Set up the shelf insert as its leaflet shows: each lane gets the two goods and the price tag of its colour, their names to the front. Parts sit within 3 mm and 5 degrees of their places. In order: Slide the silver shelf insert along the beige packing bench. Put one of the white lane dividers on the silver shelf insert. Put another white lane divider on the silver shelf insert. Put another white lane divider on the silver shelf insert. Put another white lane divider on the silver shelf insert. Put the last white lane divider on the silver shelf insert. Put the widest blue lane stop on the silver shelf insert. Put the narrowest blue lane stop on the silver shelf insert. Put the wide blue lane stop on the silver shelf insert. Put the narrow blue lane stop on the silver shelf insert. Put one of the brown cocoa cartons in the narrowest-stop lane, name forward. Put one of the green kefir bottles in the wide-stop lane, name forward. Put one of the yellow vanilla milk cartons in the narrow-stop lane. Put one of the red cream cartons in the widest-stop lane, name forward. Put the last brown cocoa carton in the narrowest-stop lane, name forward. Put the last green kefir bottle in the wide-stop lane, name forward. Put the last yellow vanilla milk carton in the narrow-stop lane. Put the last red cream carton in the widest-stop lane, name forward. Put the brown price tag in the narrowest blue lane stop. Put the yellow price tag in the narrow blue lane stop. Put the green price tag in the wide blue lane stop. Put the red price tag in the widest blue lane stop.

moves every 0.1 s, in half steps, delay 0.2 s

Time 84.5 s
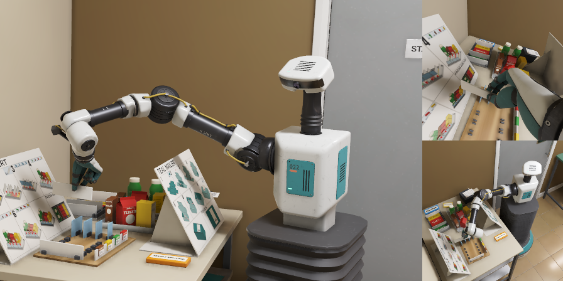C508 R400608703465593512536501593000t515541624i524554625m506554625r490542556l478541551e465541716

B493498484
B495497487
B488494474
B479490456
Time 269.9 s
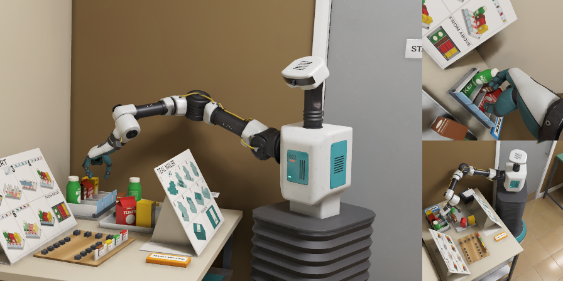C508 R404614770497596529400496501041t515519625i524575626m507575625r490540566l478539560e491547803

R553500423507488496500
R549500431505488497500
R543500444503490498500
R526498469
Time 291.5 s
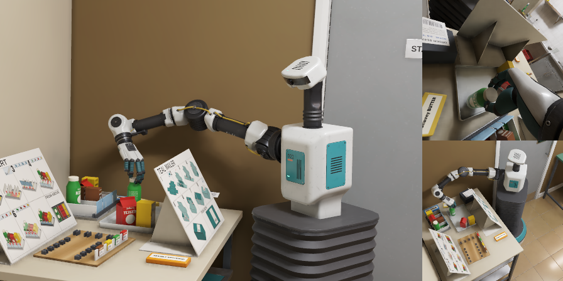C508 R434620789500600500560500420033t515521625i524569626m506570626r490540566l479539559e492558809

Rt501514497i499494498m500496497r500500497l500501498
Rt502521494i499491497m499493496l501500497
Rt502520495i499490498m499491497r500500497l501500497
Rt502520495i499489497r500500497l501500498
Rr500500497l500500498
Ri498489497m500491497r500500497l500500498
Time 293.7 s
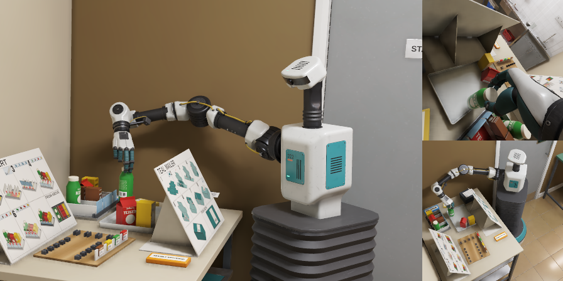C508 R426608782500600500526500403030t515523624i524568626m506568625r490543556l478542551e494554810

R474474478501538502500
R475474480499538503500
R475472480498538501500
R478472481500538500500
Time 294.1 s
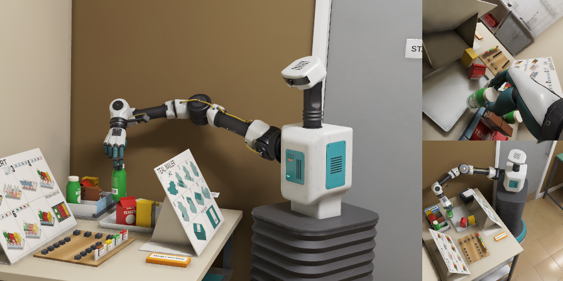C508 R420605778500600500498500400030t515523624i524568626m506568625r490543556l478542551e495552809

R477472479501538502500
R475472480501538502500
R475470480500538500500
R475472483500538500500
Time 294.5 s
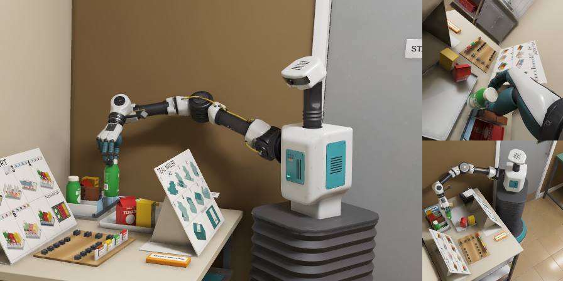C508 R414600774500600500470500405030t515523624i524568626m506568625r490543556l478542551e496549809

R475474483503538501500
R471478485503538501500
R471482488506538501500
R470486491508536502500
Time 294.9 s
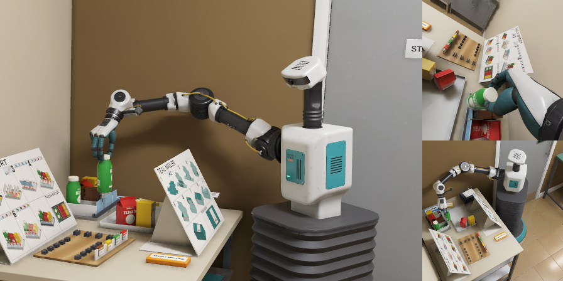C508 R407595770501600501445501417030t515523624i524568626m506568625r490543556l478542551e496545807

R470490491511536502500
R471496492511534502500
R477500493513530501500
R483506496513524501500
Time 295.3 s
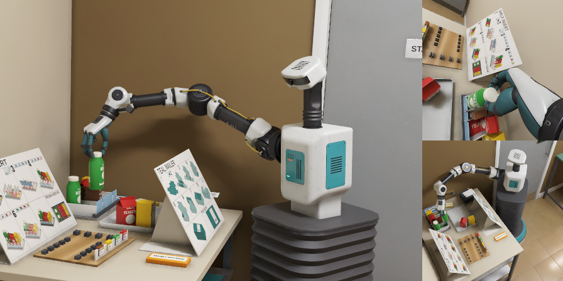C508 R399593768501600507422505437030t515523624i524568626m506568625r490543556l478542551e493541798

R491508496512518500500
R496504498507510500500
hold
hold
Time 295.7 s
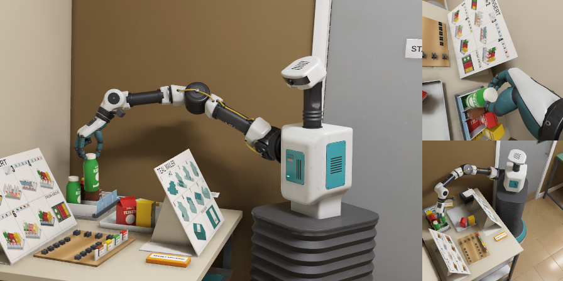C508 R395596767503599514414509450030t515523624i524568626m506568625r490543556l478542551e491540793

hold
R503510501
R498526501503500501500
R497538502
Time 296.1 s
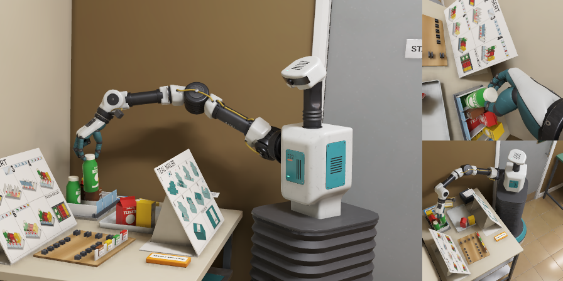C508 R395596767502599515413510452030t515523624i524568626m506568625r490543556l478542551e491540793

R497536499
R502528499
R504520500
R506514498
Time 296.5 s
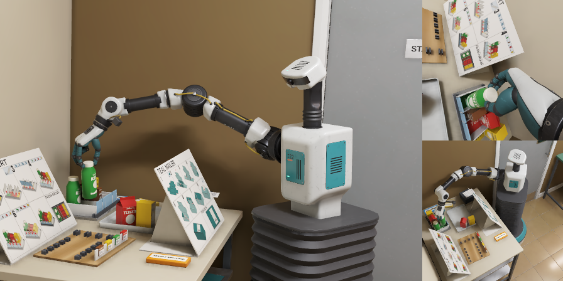C508 R393604767502599517413510452030t515523624i524568626m506569625r490543556l478542551e489543792

R505510497
R504506495
R503504498
R506502501498500501500
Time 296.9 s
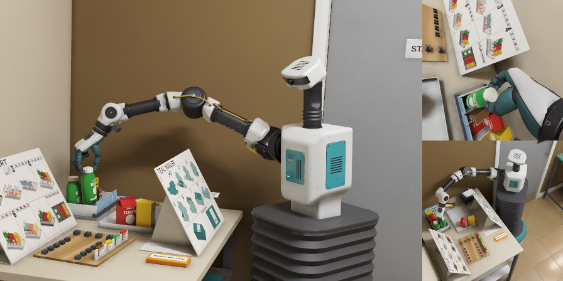C508 R393609767502599516413510452030t515523624i524568626m506569625r490543556l478542551e488545792

R507504507494500502500
R507512515488500503500
R507524522483500504500
R508530523483500504500
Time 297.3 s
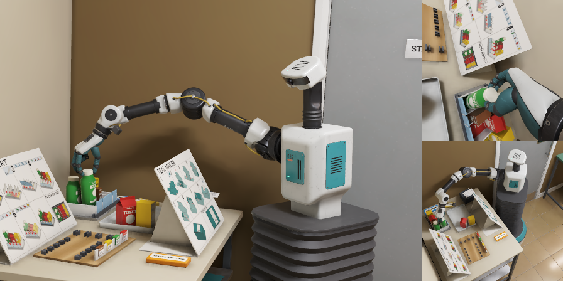C508 R393610767502599515413509451030t515523624i524568626m506569625r490543556l478542551e489545793

R507528522485500502500
R506516513490500504500
R507504503497500502500
R505496497
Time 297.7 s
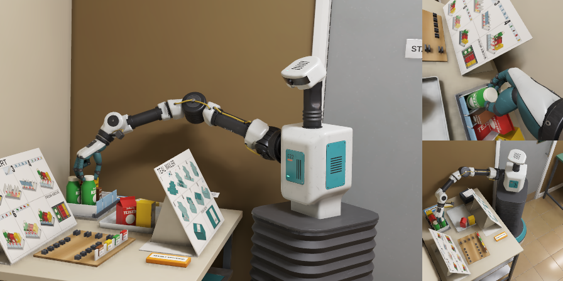C508 R394617772500600503413501451030t515523624i524568626m506569625r490543556l478542551e490550800

R505496497
R504498500
R506500501
hold
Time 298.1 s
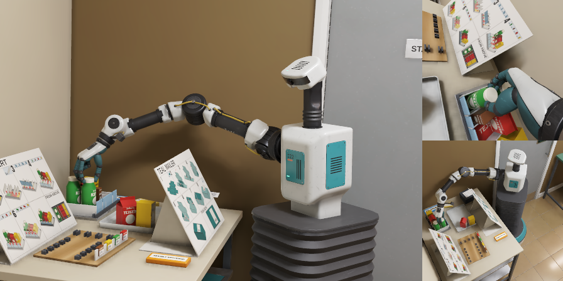C508 R394618772499600501413500451030t515523624i524568626m506569625r490543556l478542551e490551801

hold
hold
R504494500
hold
hold
